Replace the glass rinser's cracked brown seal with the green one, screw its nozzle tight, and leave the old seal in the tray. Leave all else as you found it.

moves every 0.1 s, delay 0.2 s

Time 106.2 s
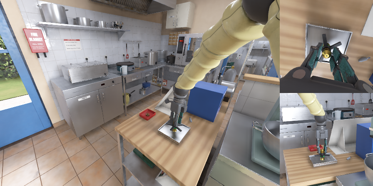C525 R557615392500600500569500572034e559480300

R500500500500445500500e547507501
R499500500500446500500
R500501500499446500500e547513502
R500500500499447500500
R499500500499446500500
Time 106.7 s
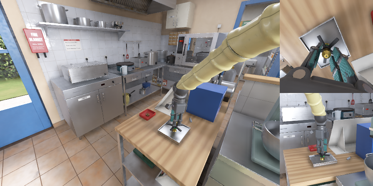C525 R557616392500600500477500597034e583484300

R499500500500446501500e542518503
R499501500500446501500
R501500500500446500500e539522503
R500500500500446500500
R499500500499446500500e533524503
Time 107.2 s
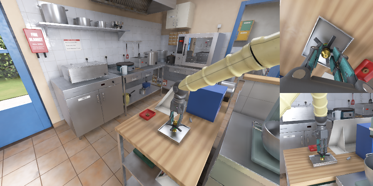C525 R557616392500600500405500532034e605494302

R499500500499446500500
R500500500500446500500e528524503
R500500499500446500500
R500500499500445500500e524524504
R499500500500446500500
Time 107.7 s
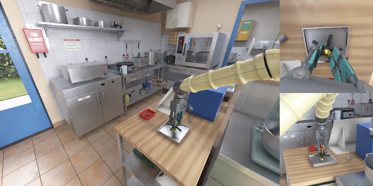C525 R557615392500600500422500438034e620506303

R499500500500446500500e519523504
R499500499499445500500
R499500500499446500500e516523504
R500500500500446500500
R500500500500445500500e514520503
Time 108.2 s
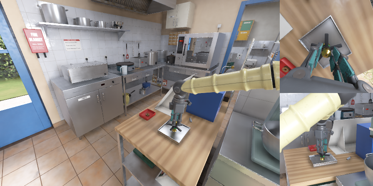C525 R557615392500600500521500402034e630518305

R499500499500447500500
R499500500500457500500e509515502
R500500500500470500500
R500499500500484500500
hold
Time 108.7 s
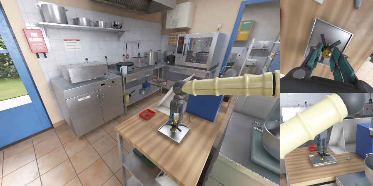C525 R557615392500600500585500448034e636526306

R499500500500499500500
R499500500500500500483
R500500500
hold
hold
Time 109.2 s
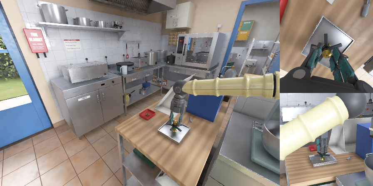C525 R557615392500600500590500456024e636526306

hold
hold
R499500500500520500490e497496500
R499500500500539500500
R499500500500547500500
R499500500500548500500e490484498
